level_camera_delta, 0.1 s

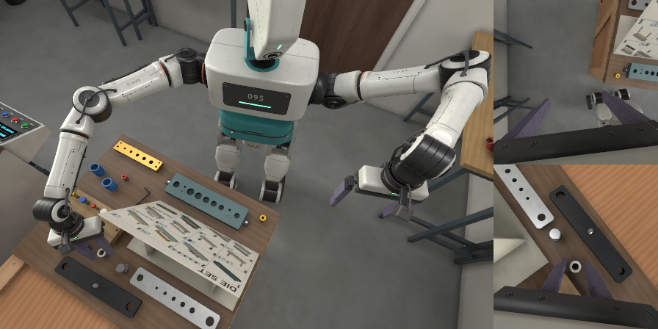R -452 877 132, 8 96 -26, -95 0 -31, 45. L 320 612 213, 0 100 0, -98 0 19, 128. Base. Camera 910, 3 88 48, 100 -4 0

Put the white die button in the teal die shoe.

R500500500500500500460 B500500500
